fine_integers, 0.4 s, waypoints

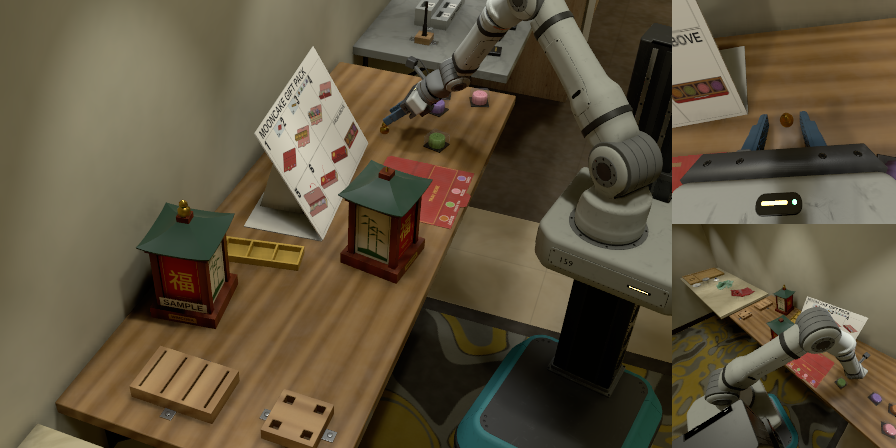R -133 -654 59, 15 -70 -70, -98 -21 0, 44. Base. Camera 1570 300 1242, -65 -43 -62, -56 83 1
-13305,-65362,5873,19546,-15874,8240,4430,0,0,0

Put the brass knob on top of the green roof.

-13186,-67270,1336,19553,-15882,8241,4430,21,0,0
